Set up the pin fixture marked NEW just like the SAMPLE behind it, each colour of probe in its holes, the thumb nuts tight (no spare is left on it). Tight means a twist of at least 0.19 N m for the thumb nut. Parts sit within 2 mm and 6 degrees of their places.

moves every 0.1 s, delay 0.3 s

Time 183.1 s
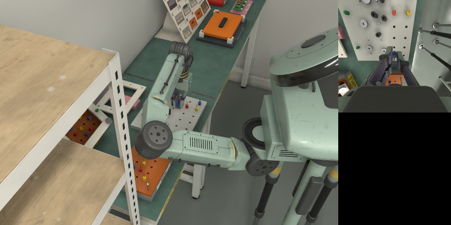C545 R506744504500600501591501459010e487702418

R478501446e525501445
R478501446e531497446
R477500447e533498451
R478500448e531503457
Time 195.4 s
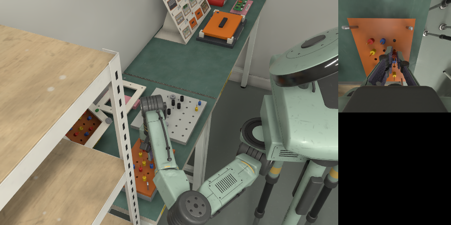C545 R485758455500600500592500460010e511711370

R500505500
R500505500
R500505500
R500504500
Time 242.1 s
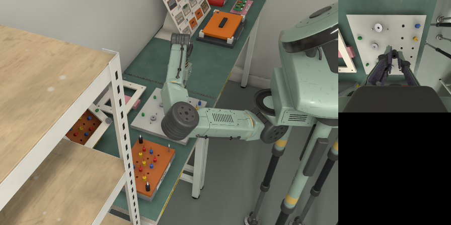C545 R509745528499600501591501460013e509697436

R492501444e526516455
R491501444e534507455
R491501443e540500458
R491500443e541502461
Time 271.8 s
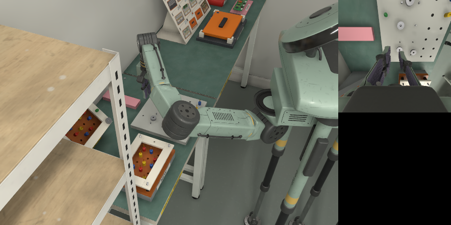C545 R481744531500600499591499459021e506697446

R503521526e494509520
R502530515e493514510
R501534507e494515502
R500531502e495514498
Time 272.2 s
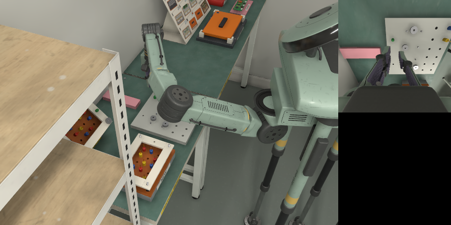C545 R483749547500600499591499459021e503698460

R500523499e497510497
R500515499
R500507500
hold
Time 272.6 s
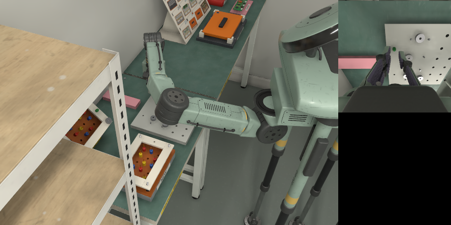C545 R483762549500600499591500459021e501703461

hold
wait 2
R500506500
R499511500
R499513500
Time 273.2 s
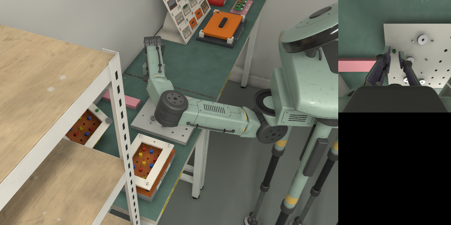C545 R483763549500600499591500459021e500704461

R500511500
hold
R500502500
hold
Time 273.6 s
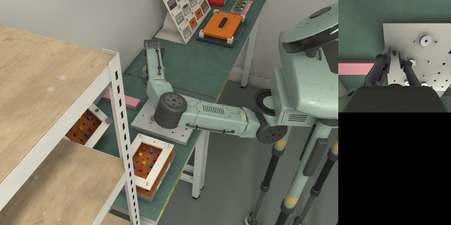C545 R483768549500600499591500459021e500707461

R500500500500500500479
hold
hold
hold
hold
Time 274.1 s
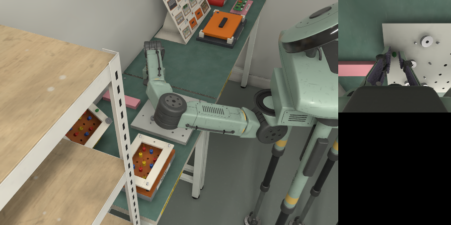C545 R483769549500600499591500459016e499707461

hold
hold
hold
hold
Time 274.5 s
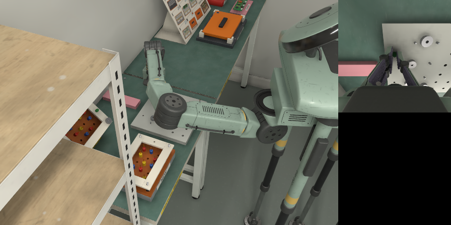C545 R483769549500600499591500459009e499707461

hold
R500493500
R500484500
R500472500e504486501
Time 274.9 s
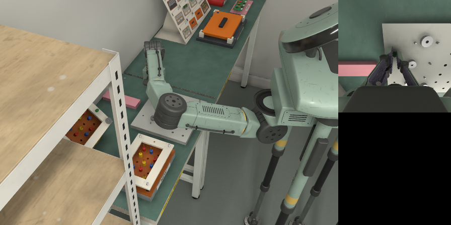C545 R483769549500600499591500459009e499707461

R500463498e506480501
R500457493e508478496
R500459484e509481489
R501472470e509488475
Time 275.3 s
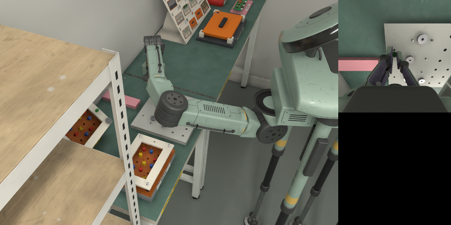C545 R483758549500600500591500459009e501702461

R501484456e511493460
R502493446e513498451
R502498445e516501450
R502501444e518503451
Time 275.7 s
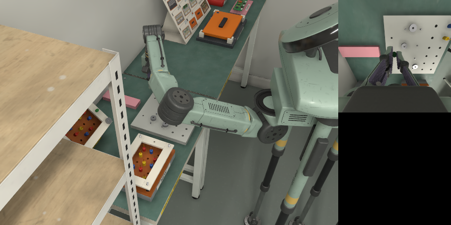C545 R483746537499600500591500459009e505696451

R501501445e520505453
R501500444e523506454
R502501443e526508455
R502500445e527508459
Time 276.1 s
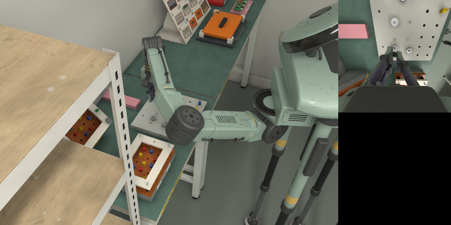C545 R484745515499600500591501459009e512697430

R502501444e529509461
R501500445e530510463
R501501449e529510468
R501505459e524510475
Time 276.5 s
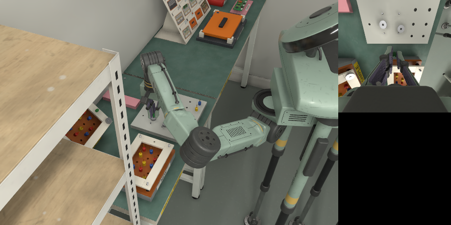C545 R484745491500600500591500459009e524701411

R501510471e517509483
R500512485
R500511494
R500507499
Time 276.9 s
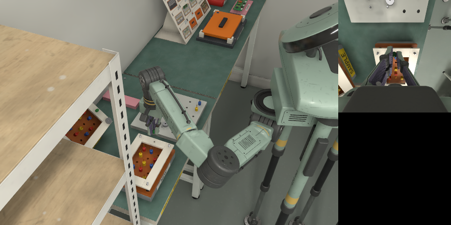C545 R485747474500600500591500459009e534705400

R500503500
hold
hold
hold
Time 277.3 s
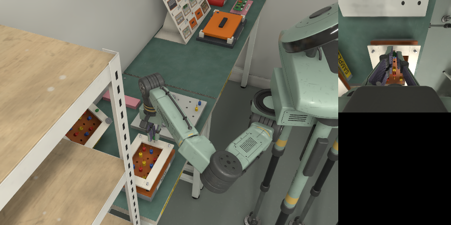C545 R485750472500600499591500459009e535707399

hold
R500501500
R499502500
R499504500
R500504500
R500505500
R500504500
